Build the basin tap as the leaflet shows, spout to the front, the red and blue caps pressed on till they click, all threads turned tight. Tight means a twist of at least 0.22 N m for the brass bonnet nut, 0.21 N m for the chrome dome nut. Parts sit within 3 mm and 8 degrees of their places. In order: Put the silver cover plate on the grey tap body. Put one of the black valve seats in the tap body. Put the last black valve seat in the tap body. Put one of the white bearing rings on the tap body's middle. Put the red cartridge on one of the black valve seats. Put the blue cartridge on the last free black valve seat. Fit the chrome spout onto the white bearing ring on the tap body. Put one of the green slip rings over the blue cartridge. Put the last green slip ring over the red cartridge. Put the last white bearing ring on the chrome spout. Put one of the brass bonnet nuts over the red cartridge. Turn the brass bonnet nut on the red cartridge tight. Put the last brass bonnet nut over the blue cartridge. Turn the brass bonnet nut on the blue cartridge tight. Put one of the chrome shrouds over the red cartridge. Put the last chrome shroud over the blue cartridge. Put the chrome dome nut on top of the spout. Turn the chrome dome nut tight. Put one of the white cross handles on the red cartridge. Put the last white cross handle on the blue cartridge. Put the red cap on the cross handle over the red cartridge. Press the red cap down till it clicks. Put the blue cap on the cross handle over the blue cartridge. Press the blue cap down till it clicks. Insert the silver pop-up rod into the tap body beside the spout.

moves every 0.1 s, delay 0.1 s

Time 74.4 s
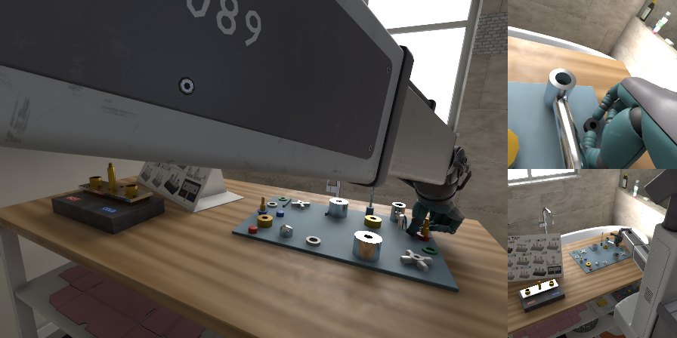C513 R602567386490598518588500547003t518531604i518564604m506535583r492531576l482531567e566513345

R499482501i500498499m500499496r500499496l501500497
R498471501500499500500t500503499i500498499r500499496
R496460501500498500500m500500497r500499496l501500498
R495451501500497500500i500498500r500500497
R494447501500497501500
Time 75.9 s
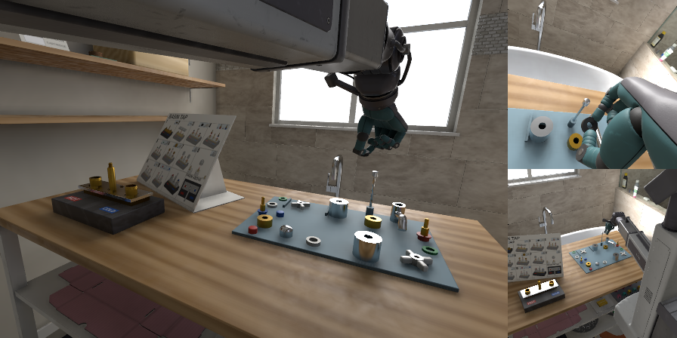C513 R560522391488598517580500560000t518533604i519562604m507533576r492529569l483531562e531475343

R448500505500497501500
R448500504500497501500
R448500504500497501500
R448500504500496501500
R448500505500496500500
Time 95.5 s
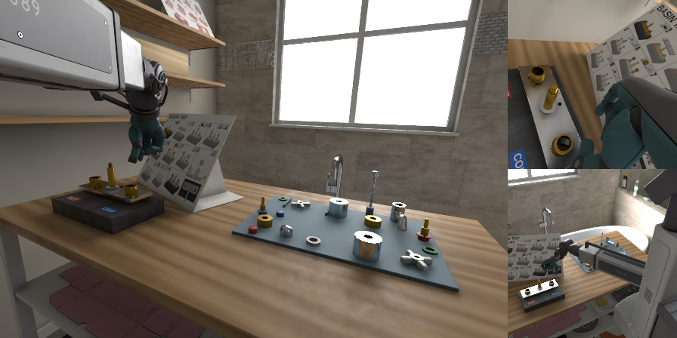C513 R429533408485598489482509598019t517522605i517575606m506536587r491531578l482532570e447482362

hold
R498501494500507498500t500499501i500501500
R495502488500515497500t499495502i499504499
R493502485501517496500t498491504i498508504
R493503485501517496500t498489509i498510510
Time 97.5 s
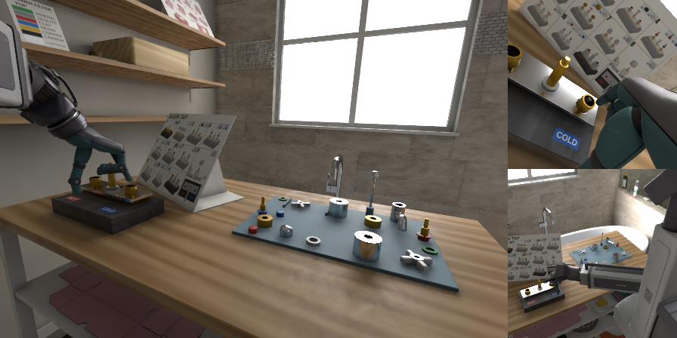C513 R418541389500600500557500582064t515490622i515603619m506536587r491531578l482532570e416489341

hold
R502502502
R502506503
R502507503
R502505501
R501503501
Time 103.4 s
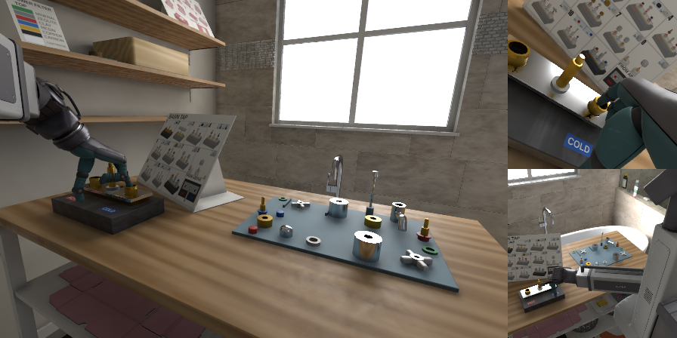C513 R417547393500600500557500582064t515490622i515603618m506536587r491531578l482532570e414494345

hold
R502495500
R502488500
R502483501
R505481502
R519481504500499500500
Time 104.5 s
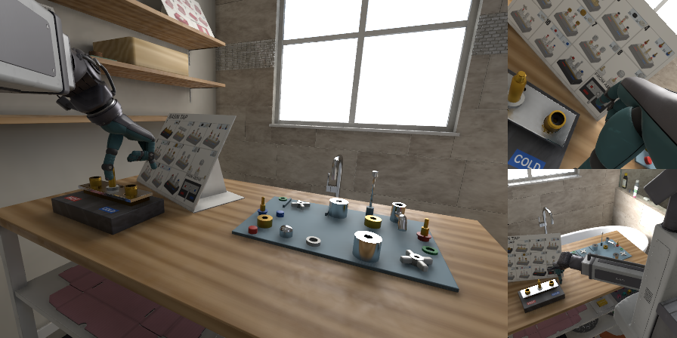C513 R434534396498600500553501585064t515490622i515603618m506536587r491531578l482532570e430483346

hold
hold
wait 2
Ri501500500m500500501
Ri503500500m499506511
Ri505501500m498521527
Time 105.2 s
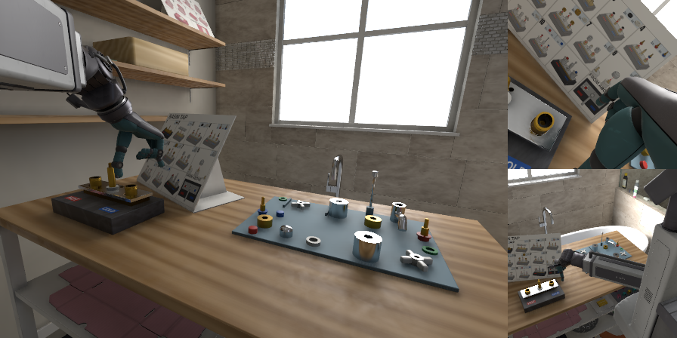C513 R437533397499600500552501585064t515490622i516603618m506536587r491531578l482532570e432482346

Ri506501500m499550533
Ri505500501m501558523
Rm502542508
Rm501523500
hold
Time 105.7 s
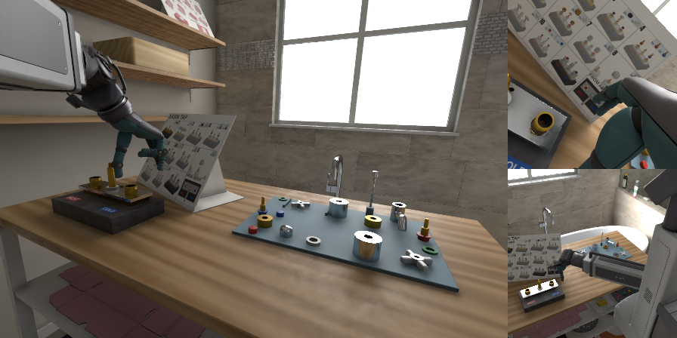C513 R437533397499600500552501585093t515490622i523604619m506599623r491531578l482532570e432482346

hold
R523500501t500505501i500497501m500495500
R545500502500501500500t500509501i500494502m500491500
R554500501t500511500i500492502m500489500
R553500501500501500500t500511500i500491503m500489500
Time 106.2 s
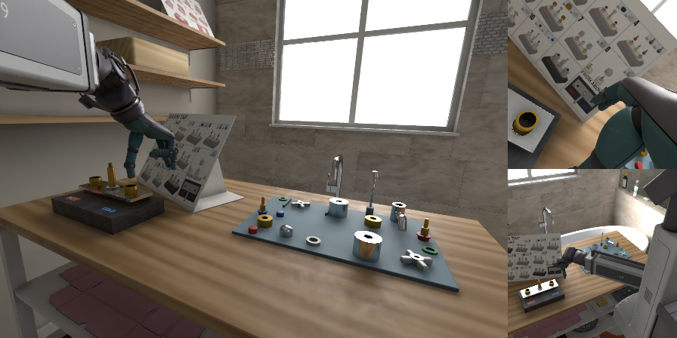C513 R449533397499600500553501585087t515497622i523599621m506598623r491531578l482532570e444482346

R553501501500502500500t500510500i500491502m500489500
R552501501t500510500i500492501m500489500
R552501500500501499500t500509500i500491501m500489500
R553500499500501499500i500491500m500489500
R553501497500502499500t500505500i500490500m500489500
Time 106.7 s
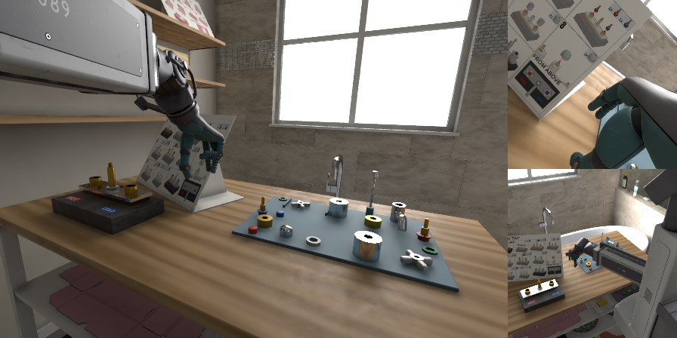C513 R474534397498600500554501584058t515511622i523586623m506582623r491531578l482532570e461483346

R552502494t500505500i500490500m501489500
R551503491500501500500t500506500i500490500m501494500
R550503488500501500500t500507500i500494500m500496500
R550503486500502499500t500508500i500494500
R551504486t500504500
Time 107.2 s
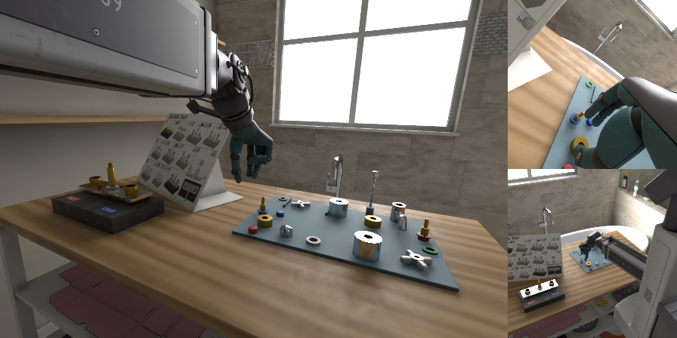C513 R502535392498600500556501583035t515520622i523571623m507568623r491531578l482532570e483483343

R551504489t500505500
R551504491500501500500t500503499i500497500m500498499
R551504493500502500500t500508497i500496499m500496498r500499497l501500498
R551504495500502499500t500502500i501500500m500501500r500500499l501500500
R552504496i500502500m500502501
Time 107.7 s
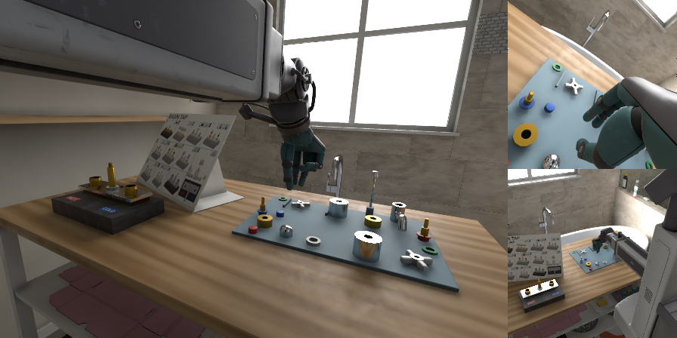C513 R532537385498600500558501582020t515530621i523565623m506565622r491531577l482532569e509486339

R552504495500501499500m500502501r500501501
R552504495i500501500
R551504495500502500500
R551504495
R551504495500501499500
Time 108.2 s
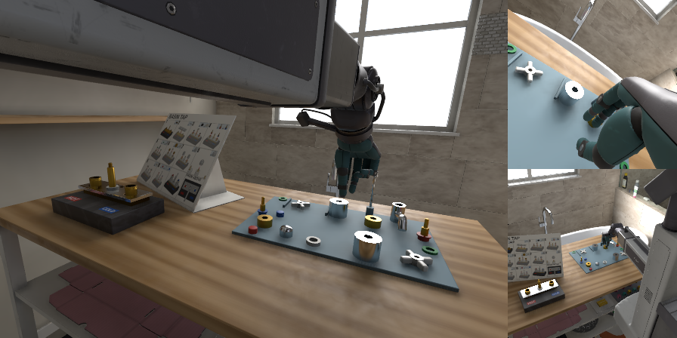C513 R560539382498600500560501580024t515528622i524567623m506567623r492532578l482532570e533488338

R552505495500501499500
R551505495500502499500
R551505495
R549506495
R541511496500501500500
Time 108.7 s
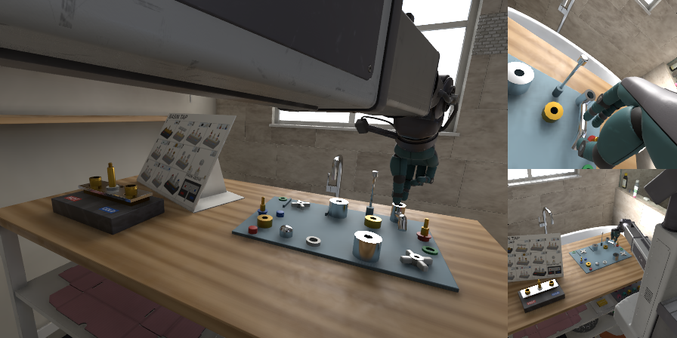C513 R588542379499600500561501579024t515528622i524567623m506567623r492532578l482532570e558490338

R530515497
R517511498
R505504500
hold
hold
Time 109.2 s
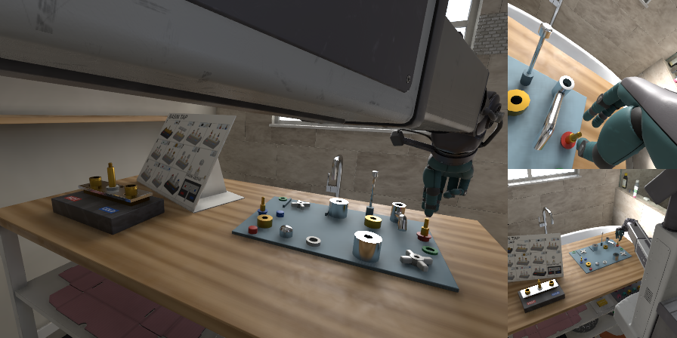C513 R598547377498600500562501579024t515528622i524567623m506567623r492532578l482532570e565494337

hold
hold
R499500501
hold
hold
hold
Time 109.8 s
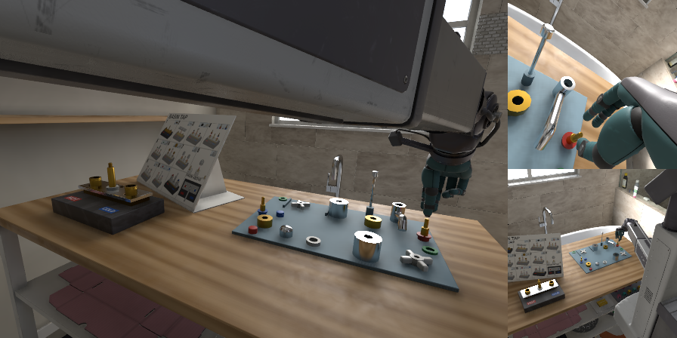C513 R598547377499600500562501579024t515528622i524567623m506567623r492532578l482532570e565494338

R500509499
R499517498
R500520499
R500519500
R500516500
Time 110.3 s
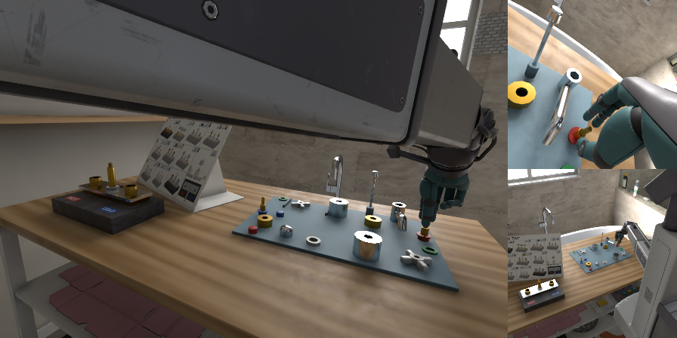C513 R598554377499600500562501579024t515528622i524567623m506567623r492532578l482532570e565499337

R500512500
R500508500
R500506500
hold
R501501500
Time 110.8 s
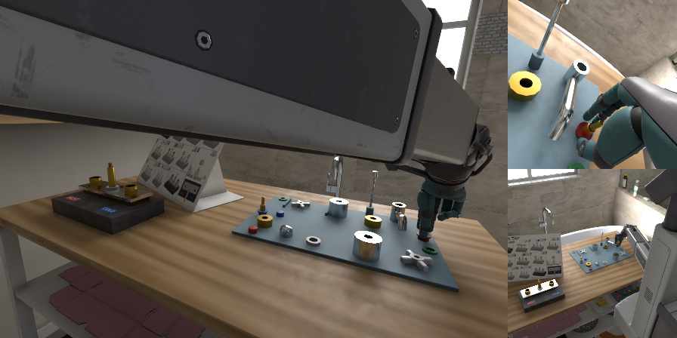C513 R598559377499600500562501579024t515528622i524567623m506567623r492532578l482532570e565504337

Rt500503500i500498500m500498500
Rt500506500i500495500m500495500
Ri500495500m500495500
Rt500505500i500495499m500495500
Rt500505500i500495499m500495500
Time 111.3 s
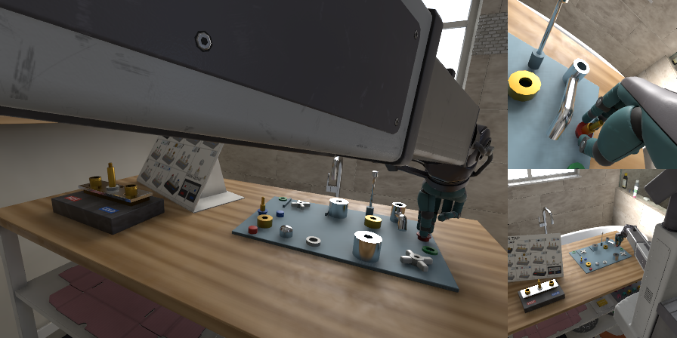C513 R598559377499600500562501579013t515534622i524562623m506562623r492532578l482532570e565504337

Rm500494500
Rt500505500i500499500m500497500
Rt500500499m500500499
Ri500498500
Ri500495499
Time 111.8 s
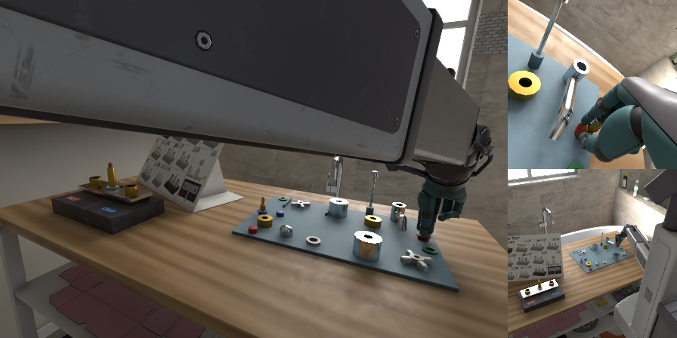C513 R598559377499600500562501579009t515536622i524559622m506560623r492532578l482532570e565504337

Ri500495499
Rt500506498i499499500m500497499r500500499
Rt501513496i499498500m500495498r500499496l501500497
Rl501499496
Rt502513496i499495499m500494498r500499496l502499496
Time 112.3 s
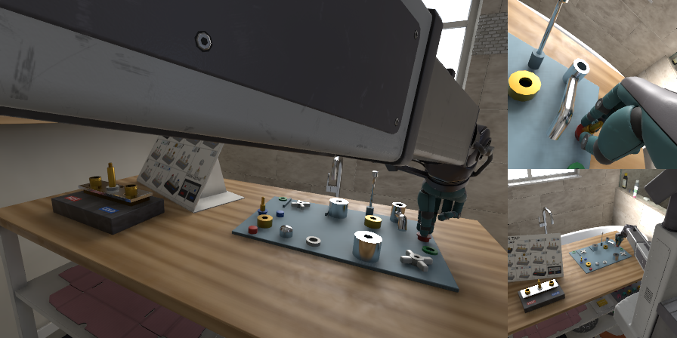C513 R598559377499600500562501579006t515537622i524557622m506559623r492531576l482532568e565504337

R500496501r500499496l502499496
R500491501m499493497r500499496l501499496
R499482500r500499496l501499496
R497471501r500499496l501500496
R493459502499499500500t501511495r500499496
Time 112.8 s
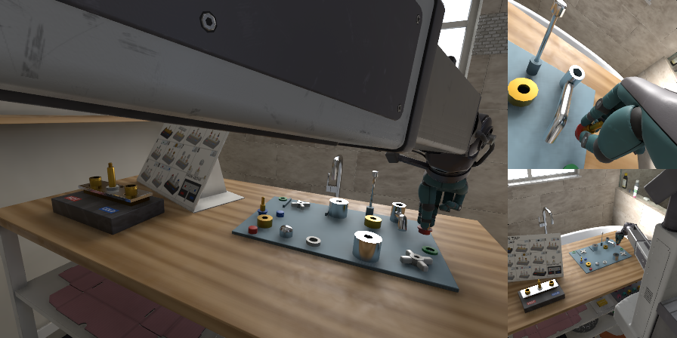C513 R597551377499600500562501579005t515538622i524557622m506559623r492529571l484530561e564498337

R490451503499498500500r500499496l500500498
R485449504500497500500t501512495m500493497r500499496l500500498
R478453505500497500500t501514494i499494498m500492496r500500496
R466464506500497500500t501515494i498493498m500491496l500501499
R456476509500497500500t501516493r500500497
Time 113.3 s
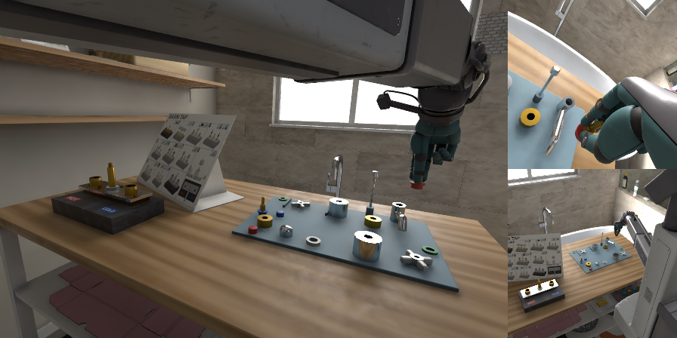C513 R586526380499600499558501582005t516538621i524556622m506559622r492529566l484530557e554476338

R450488510500497501500r500500497
R448496511500498501500
R447500511500498500500
R446501511500497500500
R447500510500497501500
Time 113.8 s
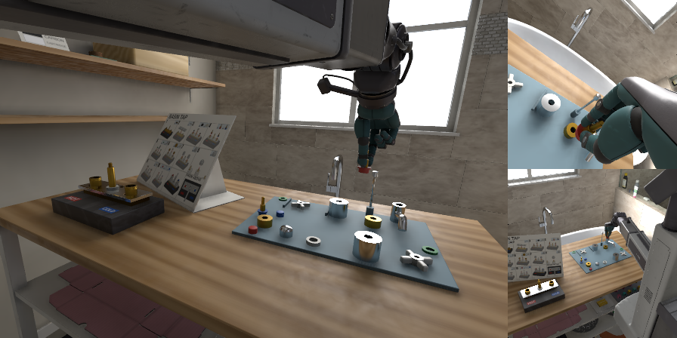C513 R557523386500600499554501584004t515538621i523556621m506559622r492528564l483531556e529474341

R447500510500498501500
R447500511500498501500
R448500511500497501500
R448500510
R448500510500498501500
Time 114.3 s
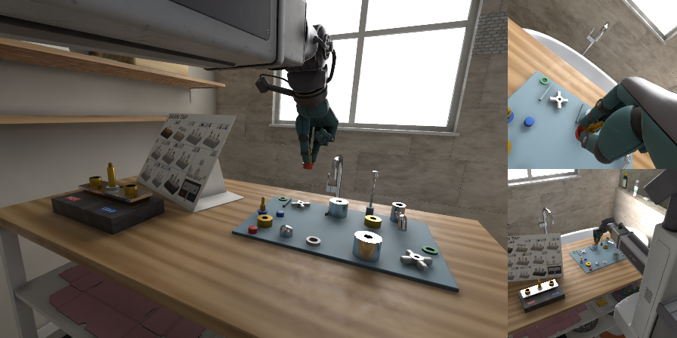C513 R528523392500600499551501586004t515538621i523556621m506559622r492528564l483531556e505474344

R447499510500497501500
R448499510500497501500
R448500511
R448500511501498500500
R448499510501497500500
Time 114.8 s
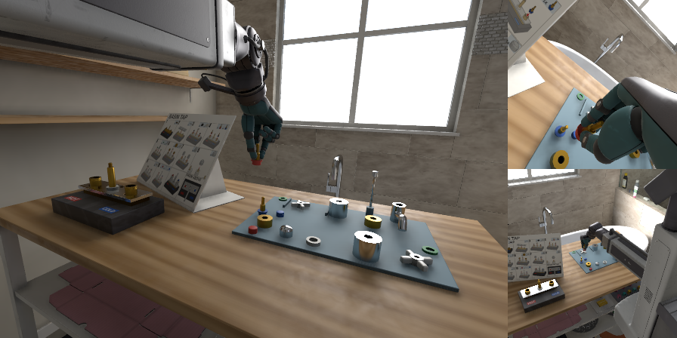C513 R498523398500600500547500588004t515538621i523556621m506559622r492528564l483531556e482474348

R448499510500497501500
R448500511500497501500
R448500511500497501500
R448499510
R449499510500498501500
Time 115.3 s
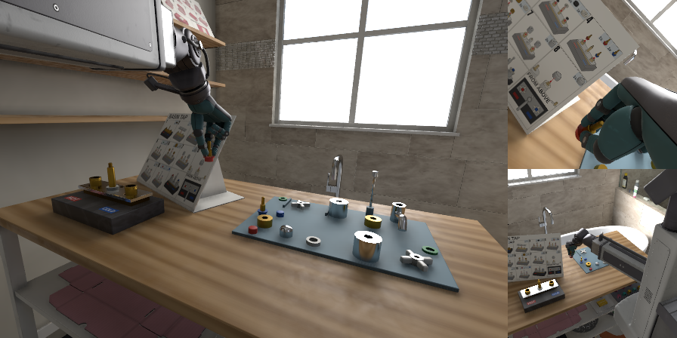C513 R469523404500600500543500590004t515538621i523556621m506559622r492528564l483531556e459474352

R449499510500497501500
R448500510500497501500
R448500510500497501500t500515493i499494498m500490495
R448499511
R448499511500498501500
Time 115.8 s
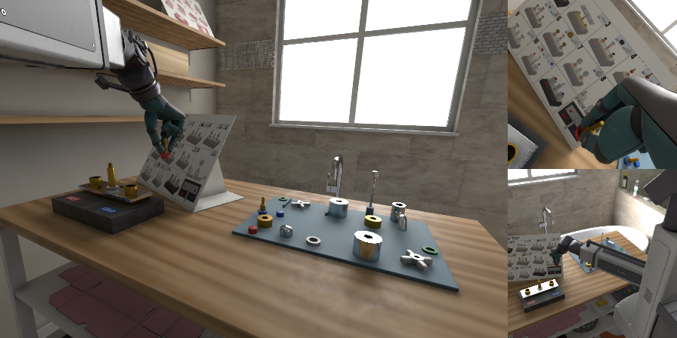C513 R443523410500600500539500592004t515538621i524556621m506559622r492528564l483531556e441474357

R448499511500497501500
R448499510500497501500
R448500510500498500500
R448501510500498500500
R449504511500497501500
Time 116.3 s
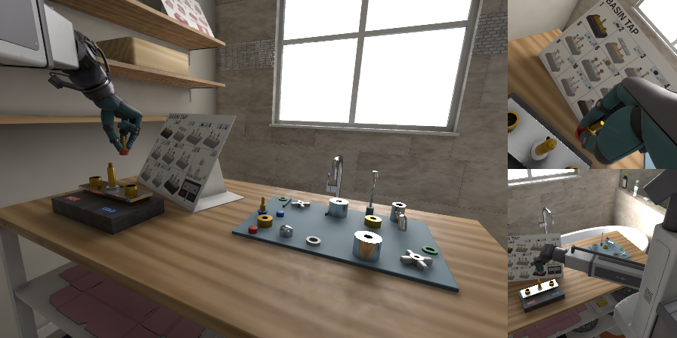C513 R413522416501600499536500593004t515538621i524555621m506559622r492528564l483531556e417473364

R454515510500497501500
R461526508500497501500
R474530505
R486529503
R495518501
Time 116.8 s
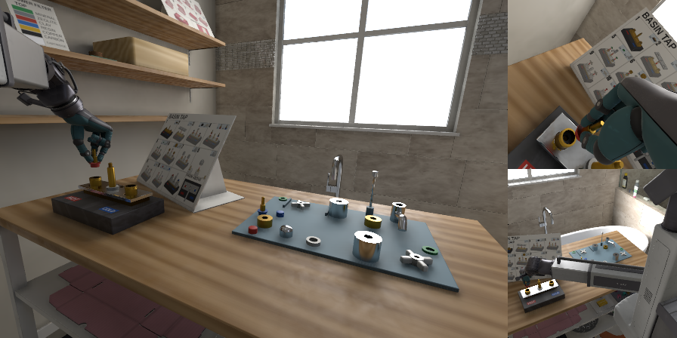C513 R392536420500600499532501595004t515538621i524555621m506559622r492528564l483531556e397484370

hold
R502500500500499500500t501513495i499497499m499491496
Rt500510497i499498500m499493497
hold
Ri499497499
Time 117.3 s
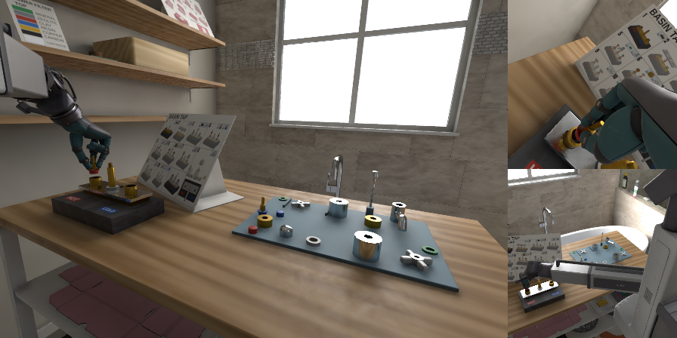C513 R391537420500600499531500595005t515538621i524557622m505559622r492528564l483531556e397485370

hold
hold
R502499500
hold
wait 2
R501502500501500500500
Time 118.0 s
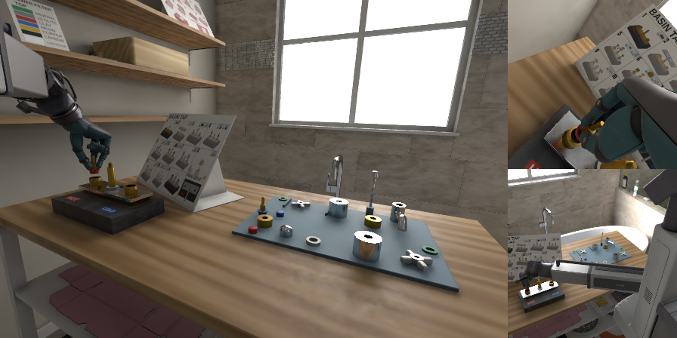C513 R391537420500600499531500595005t515538622i524557622m505559622r492528564l483531556e397485370

R501504500502500499500
R501505500502500499500
R500505500502500499500
R501504500
R501504500
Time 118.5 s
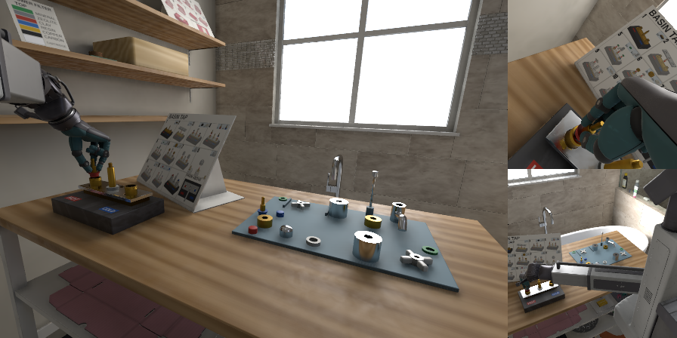C513 R391540420502600503531497595005t515538622i524557622m505559622r492528564l483531556e397488368

hold
hold
hold
R502503500
R502506500t500508497
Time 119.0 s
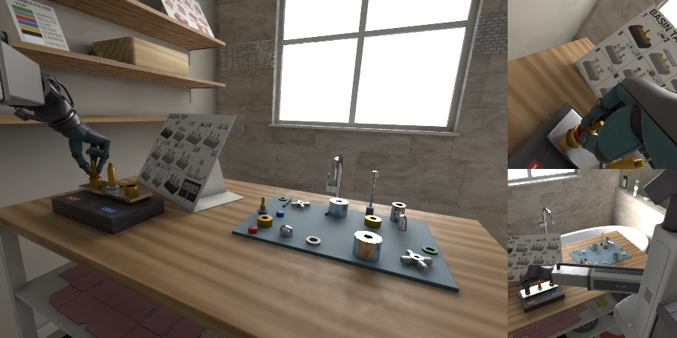C513 R391540420502600503531497595005t515538622i524557622m505559622r492528564l483531556e396489368

R501507501
R501508501t500509497
R501509500t500511496
R501510500
R501512500
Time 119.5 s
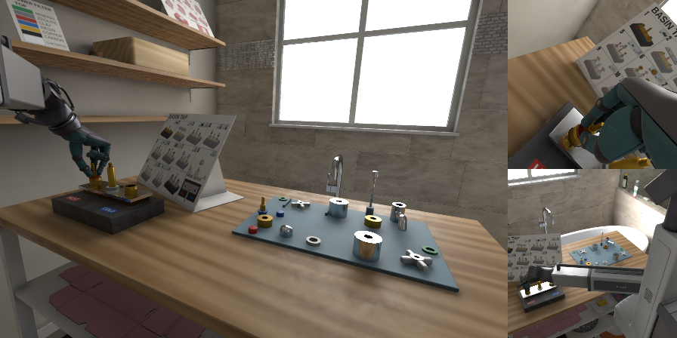C513 R391543420502600503531496595005t515537622i523556621m505558622r492528564l483531556e396491368

R501512500
Rt502512496i499496499m501495499
hold
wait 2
R501507501t501508497i499497499m500496499
R501504501t500503499i500499500m500499500r500500499
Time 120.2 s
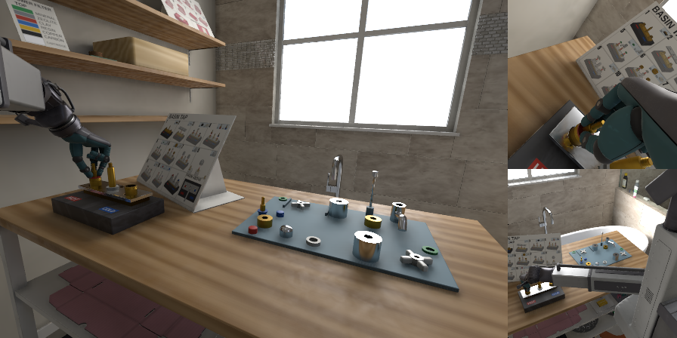C513 R391543420502600503531496595005t515538621i524557622m506559622r492528564l483531556e396492369

R501501500t500499500i500501500m500501500r500500501l501500500
R502500500500500500500r499500500l500500499
R502499500t500499500i500501500m500501500r500500499l499500500
R501498500t500499500i500501500m500501500r500500499l500500501
R501497500t500497500i500503501m500503500l500500501
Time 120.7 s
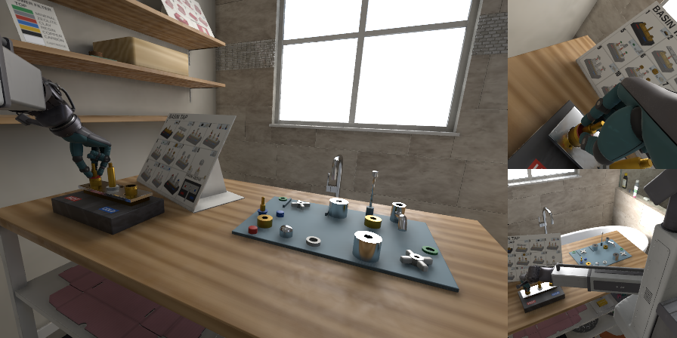C513 R391543420502600503531497595009t515535622i524558622m506560622r492528565l483531556e396491369

R502494500t500494500i500507501m500507500r500500503l500500502
R502483500t500495500r500499505l500500508
R503473500t500499500i500502500m500502501r499502508l500499508
R511468499t500497500i500503500m500503501r499501506l500501506
R521467499m500502501l500501503
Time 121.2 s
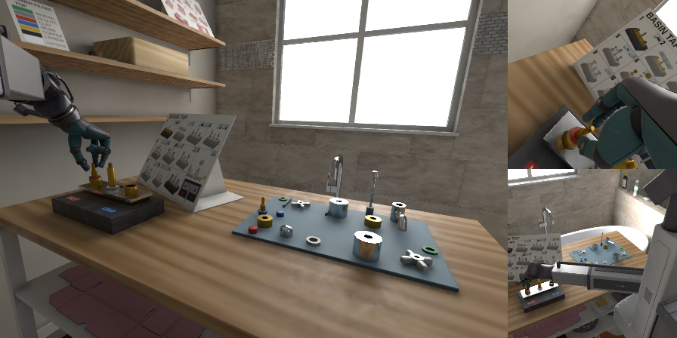C513 R392534420502600503531497595020t515531622i524564623m506567622r492529572l482530564e398482368

R531466498m500501500r500501503l500501502
R538466497m500499500r500502504l500501502
R540466497499501500500r500501503l500501502
R540467497r500501502l500501505
R541468497
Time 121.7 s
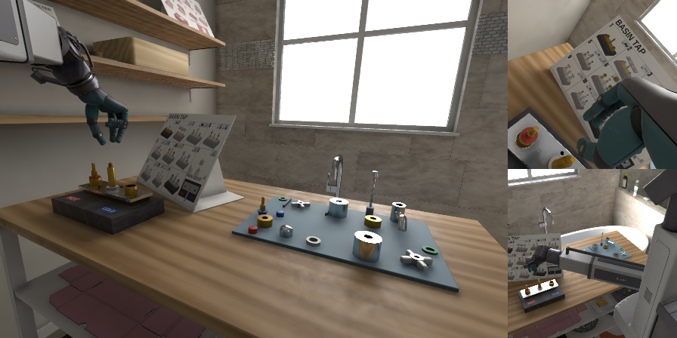C513 R410515418502600502531498595024t515528622i524567623m506568623r492531577l482532567e414466365

R543470496500500500500l500500502
R545475496500500501500l500500501
R547481496
R550488496
R551494496499501500500
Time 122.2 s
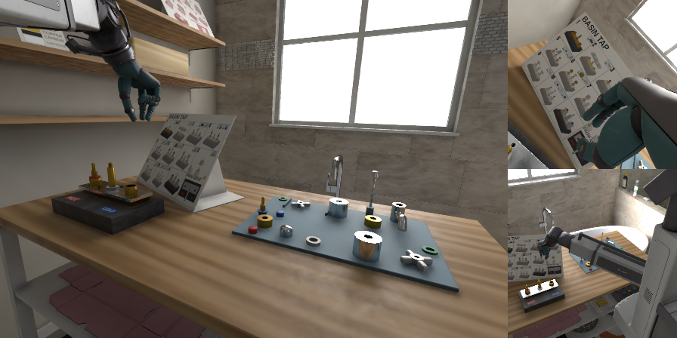C513 R434502415501600502531498595024t515528622i524567623m506567623r492531578l482532570e435457362

R552497496
R553500495
R552501495
R552501495
R553500495
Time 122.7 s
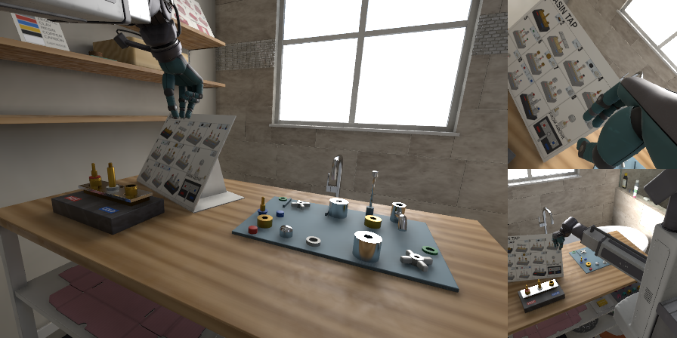C513 R459501413500600501532499595024t515528622i524567623m506567623r492531578l482532570e454456360

R553500495500501500500
R552501495
R551503495
R550509496499501500500
R547518496
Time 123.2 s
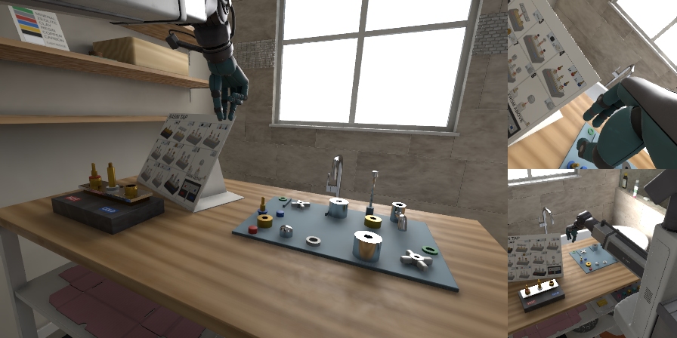C513 R489502409500600501533499595024t515528622i524567623m506567623r492531578l482532570e481458357

R537531496
R527541497
R519546498
R514548499
R512550498500501500500
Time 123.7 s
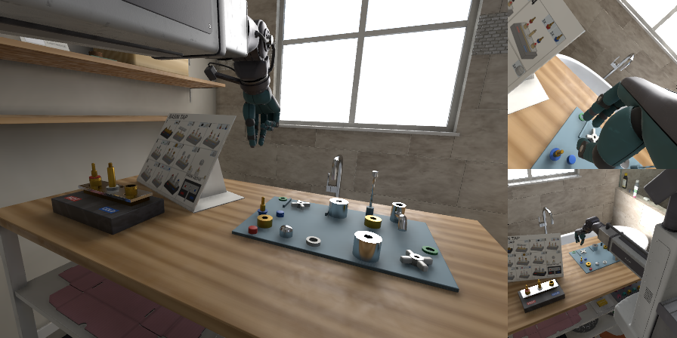C513 R504519407499600500533500594024t515528622i524567623m506567623r492531578l482532570e491471356

R512549498
R509545499
R507538499
R504522499
hold
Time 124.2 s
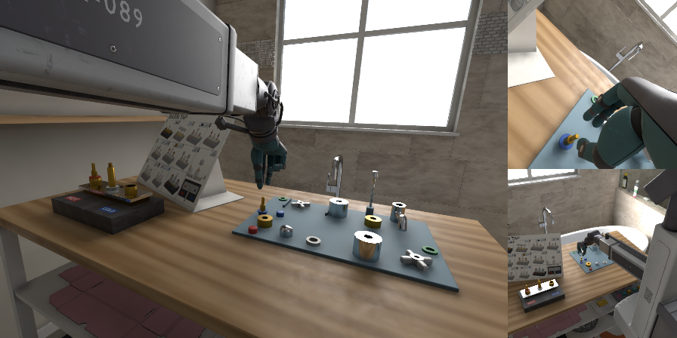C513 R510546406499600500534500594024t515528622i524567623m506567623r492531578l482532570e495493355

hold
R501499500499500501500
hold
R501500501500500500500
hold
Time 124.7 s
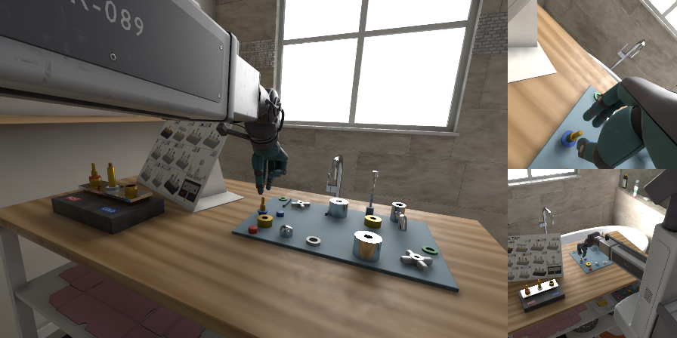C513 R510546406498600499534501594024t515528622i524567623m506567623r492531578l482532570e496493355

R501502500
R501509500
R501516500
R501519500
R501520500
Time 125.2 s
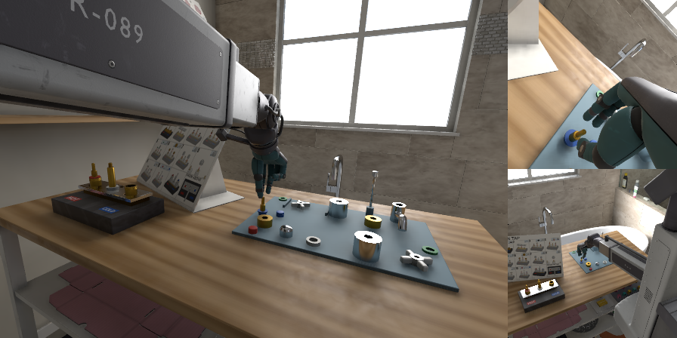C513 R510551406499600500534501594024t515528622i524567623m506567623r492531578l482532570e495498356

R501516500
R501512500
R501508500
R501506500
R501504500
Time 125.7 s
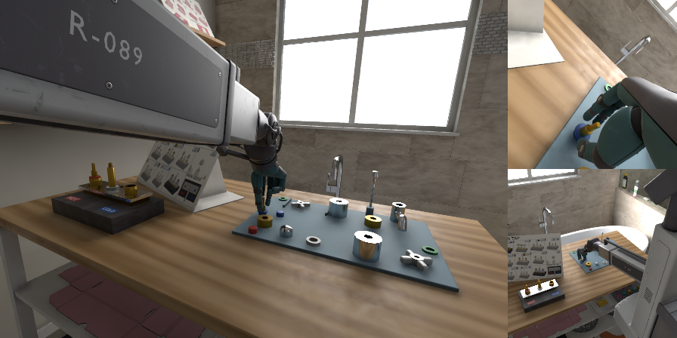C513 R510558406499600500534501594024t515528622i524567623m506567623r492531578l482532570e495503356

hold
hold
Rt500503500i500496500m500497500
Rt500504500i500494499m500495500
Rt500504500i500494499m500495500
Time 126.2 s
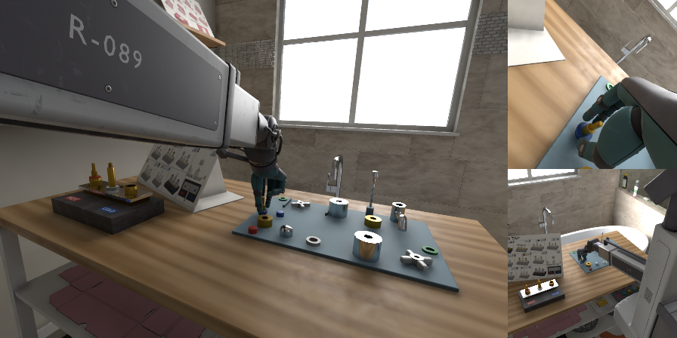C513 R510559406499600500534501594019t515530622i524564623m506565623r492531578l482532570e495503356

Rt500504500i500496499m500495500
Rt500504500m500495500
Ri500499500m500495500
Rt500503500m500495500
Rt500499500m500500499
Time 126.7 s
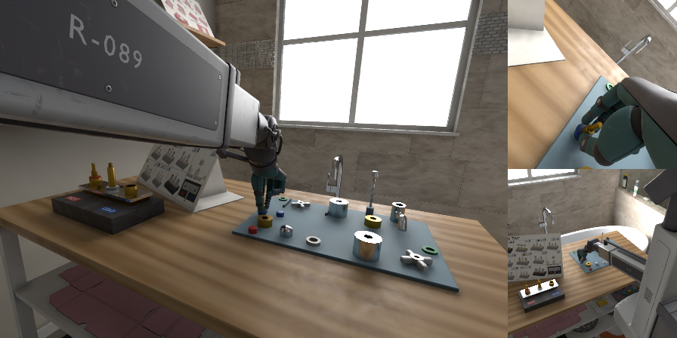C513 R510559406499600500534501594009t515535622i524560622m506558623r492531578l482532570e495503356

Rm500501499
Ri500499500
hold
hold
Ri500496499m500501500
